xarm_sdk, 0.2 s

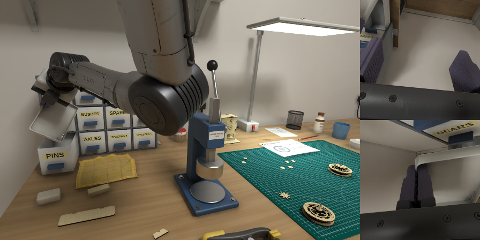R 555 -74 233, 62 54 -57, 16 -80 -58, 2. L 496 84 397, 0 0 -100, 0 100 0, 94. Base. Camera -130 -267 351, 91 -31 -27, -31 -95 3
right.set_servo_cartesian([554.8, -74.2, 233.1, -134.6, -36.0, -19.2])
right.set_gripper_position(15)
left.set_servo_cartesian([496.2, 84.0, 397.2, 180.0, 0.0, -179.9])
left.set_gripper_position(850)
base.move(0.0, 0.0, 0.0)

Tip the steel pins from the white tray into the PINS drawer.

right.set_servo_cartesian([561.6, -75.4, 235.2, -126.2, -39.6, -30.3])
right.set_gripper_position(0)
left.set_servo_cartesian([496.1, 84.0, 397.0, 180.0, 0.0, -179.9])
base.move(0.0, -0.2, 0.0)
